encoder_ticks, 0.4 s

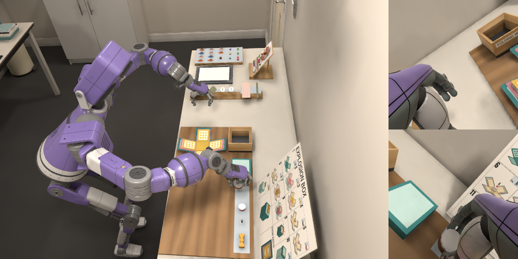R joints -52 137 72 80 73 -46 40, 677 -222 52, 0 0 -100, 99 12 0, 34, tips 15 22 124, 23 71 125, 6 71 125, -10 41 59. L joints 112 67 -76 120 58 -72 56, 532 245 100, 0 0 -100, -100 0 0, 61, tips 14 -9 125, 24 -85 126, 6 -85 125, -10 -40 66. Torso joints 330. Base. Camera 619 -1098 1269, -8 70 -71, 100 1 -10
1461,3602,2871,2958,2873,1525,2509,34,15,22,124,23,71,125,6,71,125,-10,41,59,3317,2813,1180,3412,2709,1224,2680,61,14,-9,125,24,-85,126,6,-85,125,-10,-40,66,330,0,0,2048

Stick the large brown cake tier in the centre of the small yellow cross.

1483,3629,2876,3136,2750,1427,2736,20,15,28,123,23,67,125,6,68,124,-10,42,58,3318,2813,1181,3413,2710,1224,2680,60,15,-9,125,24,-85,125,6,-84,125,-10,-40,66,329,0,0,2048
